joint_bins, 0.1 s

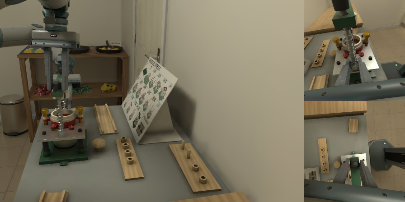R joints 123 24 -102 116 -61 89 10, 460 -98 1071, -4 -17 -99, -97 24 0, 34. L joints 88 61 -106 127 120 -29 129, 461 94 916, -1 -83 -56, -100 1 0, 24. Torso joints 644. Base. Camera 536 -932 1326, 25 90 -35, 97 -25 4

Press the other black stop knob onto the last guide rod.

129 128 133 122 130 134 114 67 128 128 128 128 128 128 128 28 128 128 128 128
